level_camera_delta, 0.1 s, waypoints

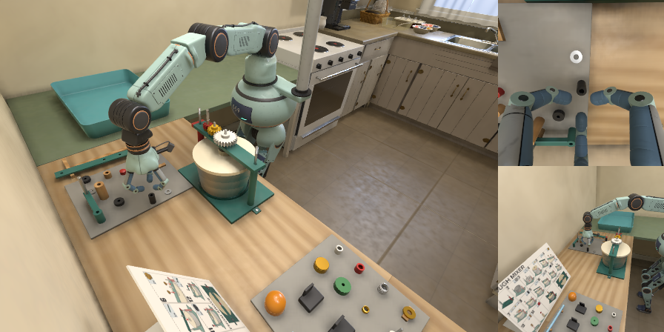R -271 583 562, 1 100 1, 21 0 -98, 31, tips 0 -23 133, 20 12 133, -20 12 132. Base. Camera 661, 5 64 76, 100 -7 0

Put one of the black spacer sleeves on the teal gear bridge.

R500510500500500500501t500500500i501501500m499500500 B500500500
